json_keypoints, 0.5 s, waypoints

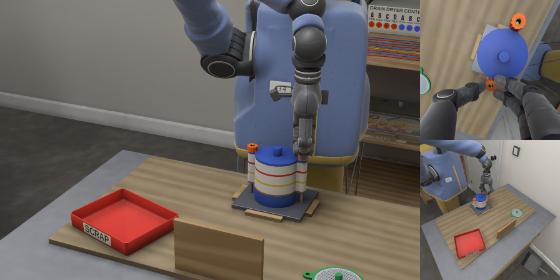R 579 43 172, 1 0 -100, -100 -7 -1, 14, tips 0 -19 175, 15 18 178, -15 17 177. Base. Camera 2094 104 874, -90 -17 -41, -18 98 -1
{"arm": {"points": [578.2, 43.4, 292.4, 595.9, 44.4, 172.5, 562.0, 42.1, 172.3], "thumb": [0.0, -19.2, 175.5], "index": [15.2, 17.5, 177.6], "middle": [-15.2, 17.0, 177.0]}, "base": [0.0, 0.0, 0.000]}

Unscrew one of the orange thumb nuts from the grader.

{"arm": {"points": [575.8, 44.7, 292.4, 581.6, 53.5, 172.5, 571.6, 36.2, 172.4], "thumb": [0.0, -15.6, 174.3], "index": [15.2, 16.1, 176.2], "middle": [-15.2, 16.0, 176.6]}, "base": [-0.4, 0.0, 0.000]}
